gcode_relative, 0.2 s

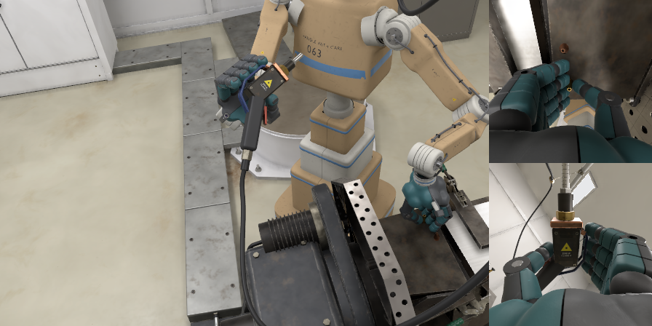R 728 194 1415, 26 63 73, -2 -75 66, 55, tips 0 -44 180, 43 37 183, 14 37 183, -14 37 183, -43 37 183. L 408 541 846, -11 10 -99, 71 -69 -14, 4, tips 0 18 181, 43 -12 184, 14 -12 184, -14 -13 184, -43 -12 184. Camera 1391 771 2017, -51 -51 -69, -62 78 -11

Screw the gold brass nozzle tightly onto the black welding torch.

T1 G91 G1 X0.1 Y0.4 Z-0.1 A0.0 B0.0 C0.0 S40.3
T2 G91 G1 X0.6 Y-0.3 Z1.2 A0.0 B0.0 C0.0 S0.0
